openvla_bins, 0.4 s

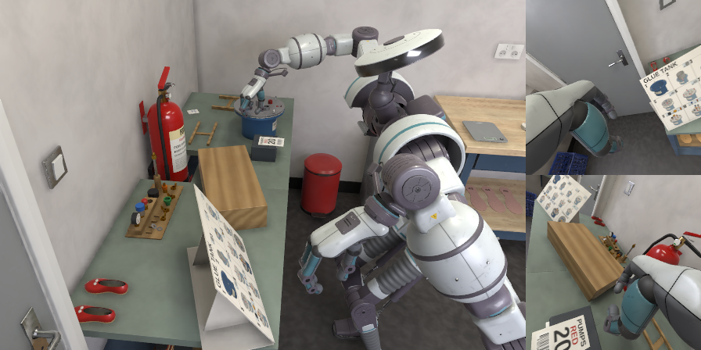R -46 -260 1811, -1 86 50, -74 33 -58, 15, tips 24 34 133, 26 83 136, 9 54 93. L 130 201 822, -3 83 56, 95 -16 28, 40, tips 21 -27 153, 30 -88 155, 6 -88 154. Base. Camera 1006, 3 -83 -56

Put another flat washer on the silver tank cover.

89 171 81 129 121 124 31 128 128 128 128 128 128 128 128 128 128 128 128 128 128 128 87 128 128 128 128 128 128 128 128 128 128 128 128
